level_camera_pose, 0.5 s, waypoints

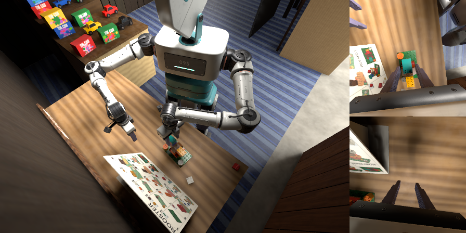R -287 855 425, 0 100 0, -68 0 73, 51. L -47 808 373, 0 100 0, 74 0 67, 51. Base. Camera 938, -4 84 54, 100 4 0
R428714356500600500432500573051 L488702343500600500574500567051 B500500500

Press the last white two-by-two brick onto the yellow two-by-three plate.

L495694328500600500549500587051
